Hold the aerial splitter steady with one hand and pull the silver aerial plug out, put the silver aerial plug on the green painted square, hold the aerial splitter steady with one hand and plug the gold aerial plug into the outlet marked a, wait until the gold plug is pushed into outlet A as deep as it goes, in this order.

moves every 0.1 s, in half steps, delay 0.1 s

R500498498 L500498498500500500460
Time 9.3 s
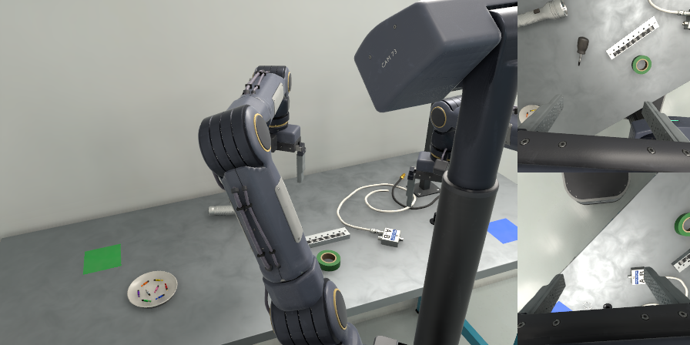C531 R594654452500600500408500540110e622581380 L504639472500600500592500460110e489576395

L514502505502500500460
L534508517504498498460
R502500496 L559516532506496497460
L578522546508496497463
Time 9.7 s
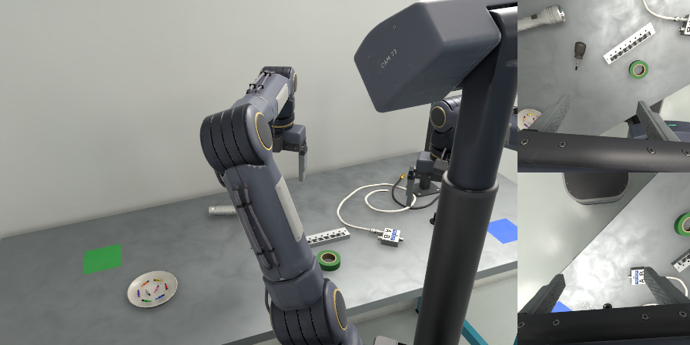C531 R594654452500600500408500540110e621581380 L509640475501600502592500461086e489576397

L585524553510496497500
R500498498500500500474 L589524553513496495500
R500502502498508502500 L591526553513496495500
R499508512491522505500 L589526553513496495500
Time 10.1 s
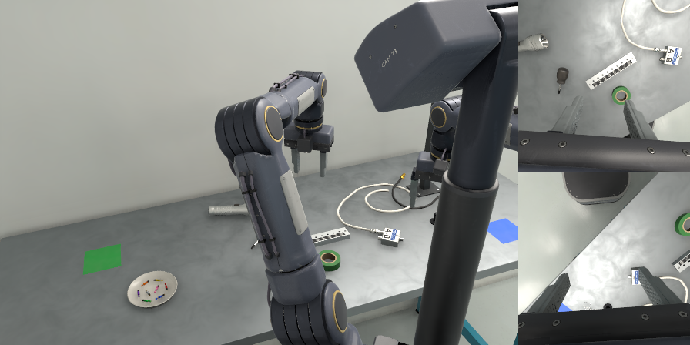C531 R594654452500600500408500540089e622581380 L528646487503600509593500464056e494578409

R500516522485538509500 L591526553511496495500
R499522530483550512500 L589526553511496495500
R499524534480556516500 L589526553512496497500
R500524536482558520500 L589524555512496497500
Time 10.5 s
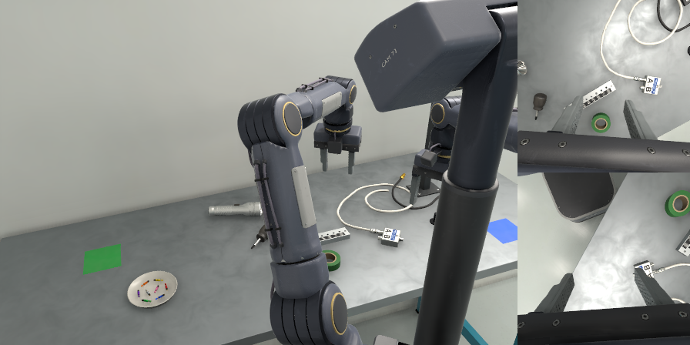C531 R594658458491599490425500566084e620586387 L547652499506598517594500467056e502582421

R498524536484560523500 L591524555513496495500
R499524534486560523500 L589526553513496495500
R499524534490558523500 L587526553512496497500
R498524536491560525500 L589526555512496497500
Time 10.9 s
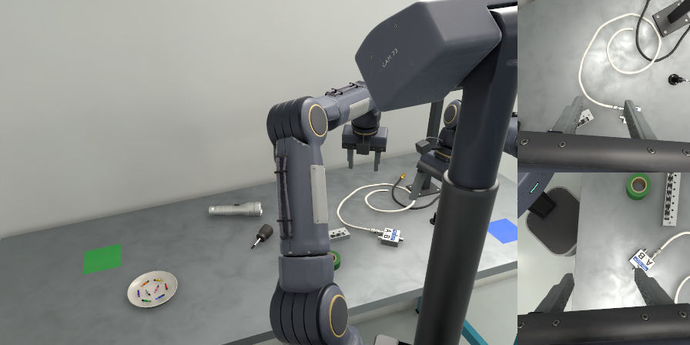C531 R594663466469594487461500592084e622593396 L567658511508596525595500470056e514588432

R498524536495560526500 L585532553512496497500
R498524536499558526500 L579542552510496497500
R496530536501558526500 L567556551510496497500
R492544537503558526500 L557570550508498497500
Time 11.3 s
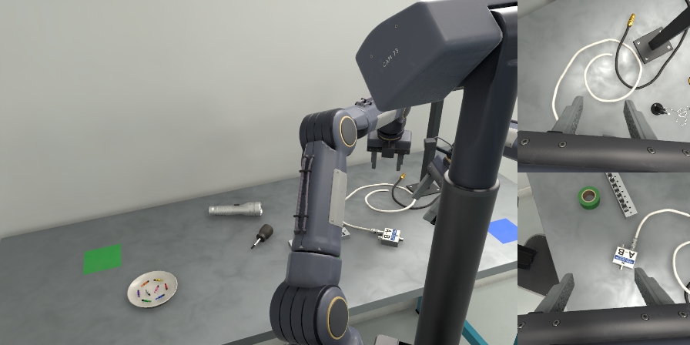C531 R594669475448586503506500600084e628596398 L586667523509594532596500473056e530598442

R485560535506548523500 L542580544506498497500
R477578528507536515500 L528588539
R476576518503520508500 L515580530
R481556510 L504558520502500500500
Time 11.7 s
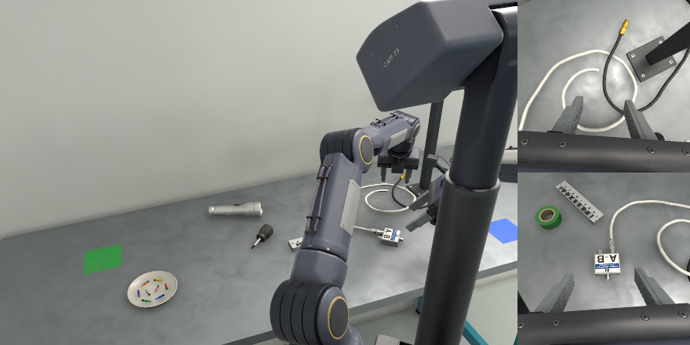C531 R590685482441577524538501592084e633601401 L595687533510593535597500475056e542616451

R488532503502502500500 L501534510
R494510497
R498500496
hold
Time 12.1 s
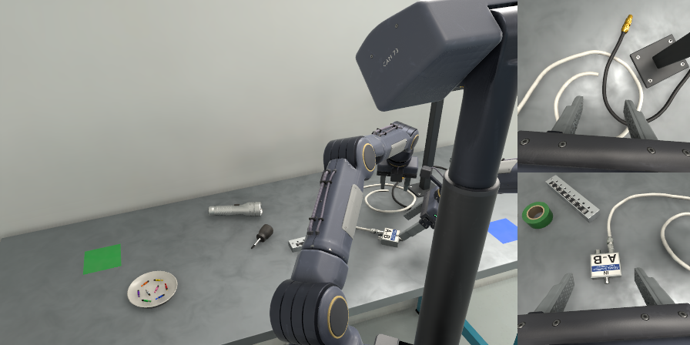C531 R588690483441577525539500592084e633603402 L595691534509593536597500474056e543619452

hold
hold
hold
R498496496 L498496496
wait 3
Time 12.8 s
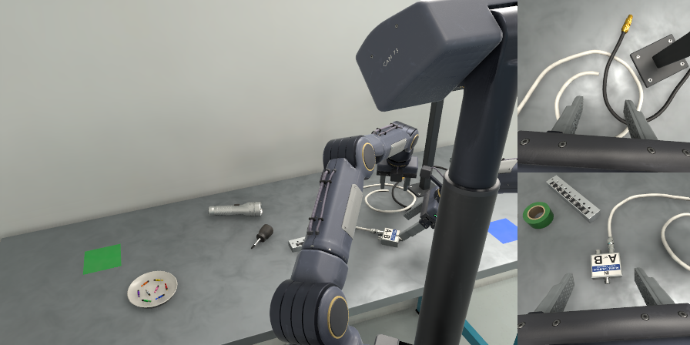C531 R588689483441577525539500592084e632602402 L595691534510593536597500474056e543618452

R489518505500500500492 L501518508500496500474
R479538512 L504536519500490500500
R477544514 L506544521500490500500
R479536510 L505534515502494500500
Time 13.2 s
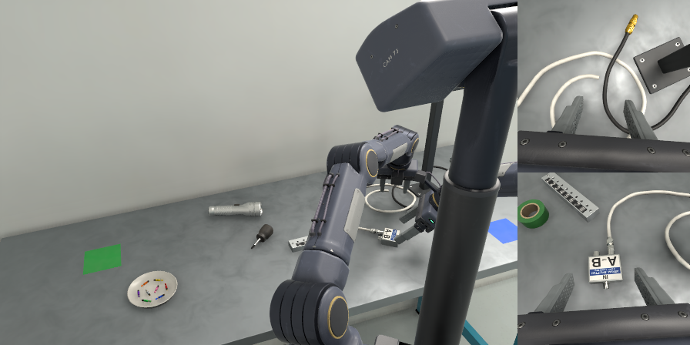C531 R585695485441577525539500592084e631605405 L596696537508593536598500479050e545623453

R483526506 L501526508
R488518503 L500520504500498500500
R494510501 L500510502
hold
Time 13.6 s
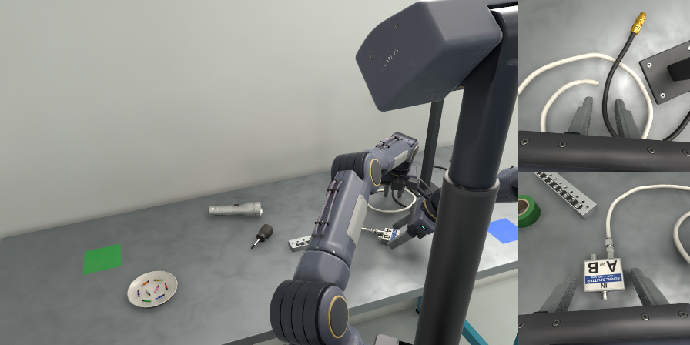C531 R582701486441577525539500592076e630610409 L596702539507593537598500481030e548629455

R500498498
R500498496500500500460 L498496498502500500470
R500498498500500500460 L498498498
R500498498500500500460
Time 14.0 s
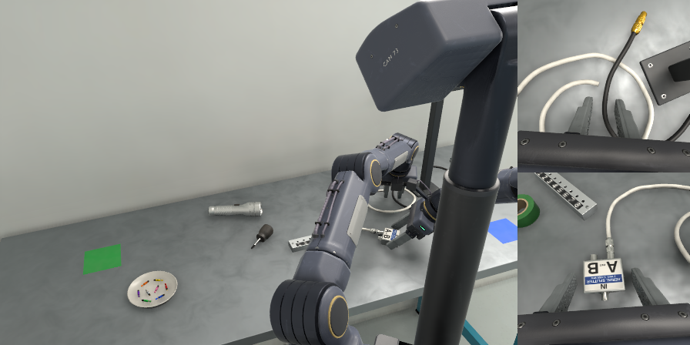C531 R582701487441577525539500592074e630610409 L596702539507593537598500481030e548630455

R500498498500500500460
R500498498502500500460
R500498498502500500490
R500500498500500500490
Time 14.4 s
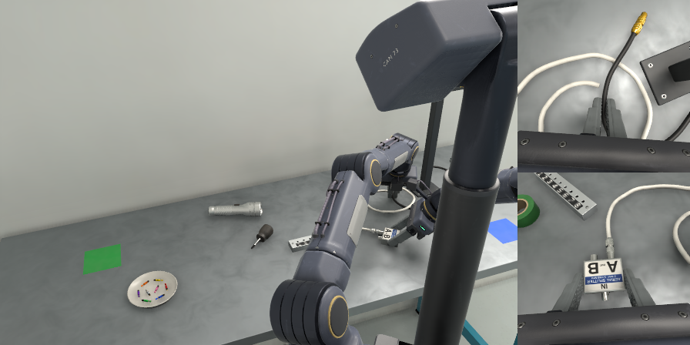C531 R582701487441576525539500592054e630610409 L596702539507593537598500481006e548630455

R500500498500500500490
hold
hold
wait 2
L490474495502500502500
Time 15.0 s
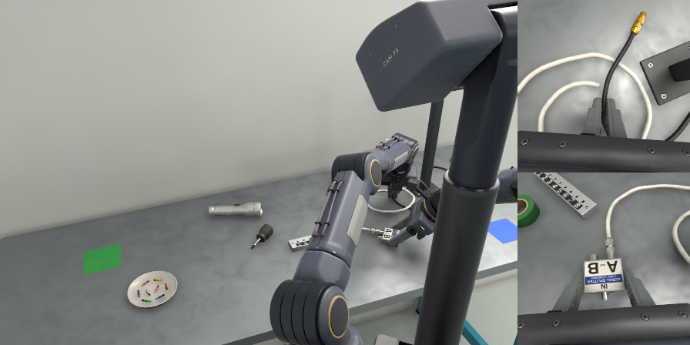C531 R582701487441576525539500592054e630610409 L596702539507593537598500481006e548630455

L477450492504500504500
L449442487513502513500
L421450482520502524500e471416469
L412454479523500528500
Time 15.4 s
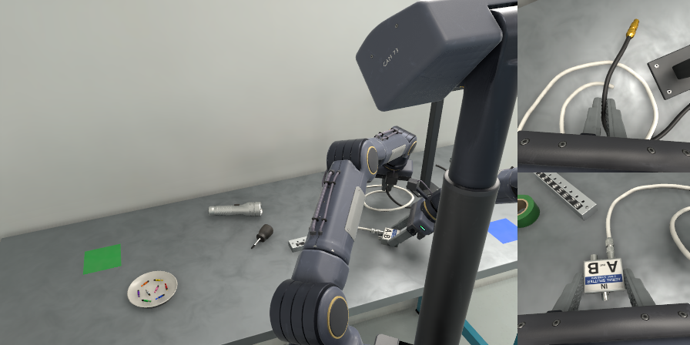C531 R582701487441576525539500592054e630610409 L588693538501590544598509481006e545620452

L406454479523498530500
L408452477523496528500
L410452477524494524500
L410450475518490518500
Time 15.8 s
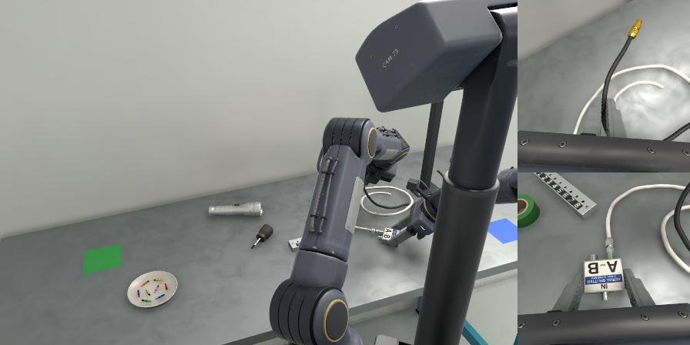C531 R582701487441576525539500592054e630610409 L569684534483579559594531486006e541603442

L412446471513486509500
L423444468508484499500
L427440465503482490500
L435440461498478478500
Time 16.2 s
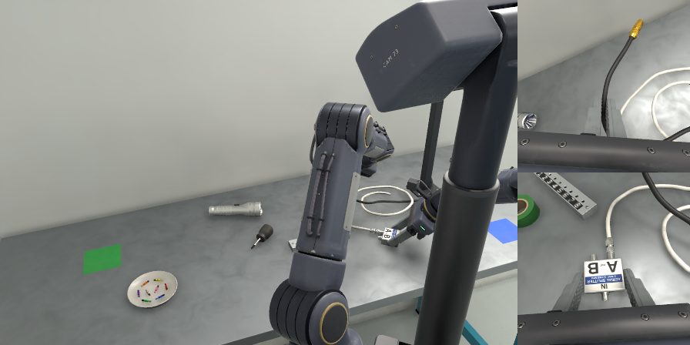C531 R582701487441576525539500592054e630610409 L550672528474573563594535498006e536591431

L440438456497476468500
L447438451496474461500
L451440445496470459500
L452448435495464465500
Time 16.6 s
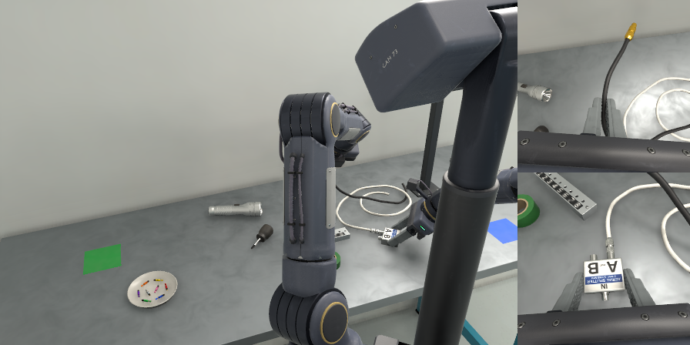C531 R582701487441576525539500592054e630610409 L536657517483581556598508519006e515580418

L451456425495458473500
L456470417492456483500
R500498498500500500500 L460482414489458493500
L471492429490466499500
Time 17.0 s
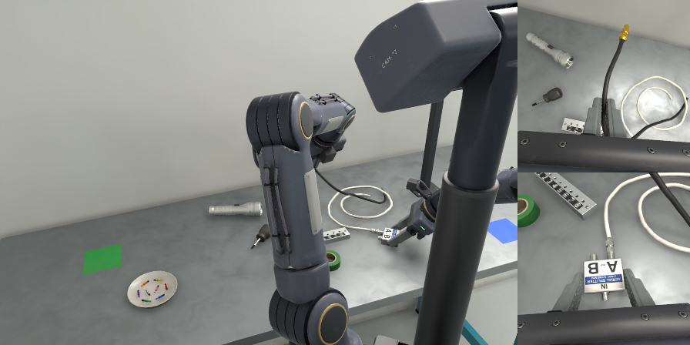C531 R582701487441577525539500592054e630610409 L526651500479587545588496548006e504576407

L481498450492474503500
L491500473494486503500
hold
hold
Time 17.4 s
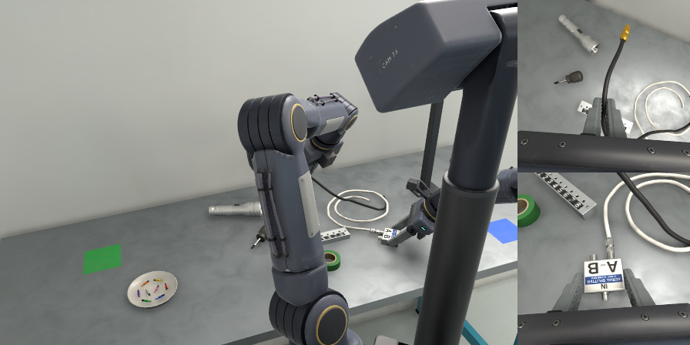C531 R582701487441577525539500592054e630610409 L523651493473588539581499558006e503575405

hold
hold
L482482496
L464462494
L450444495
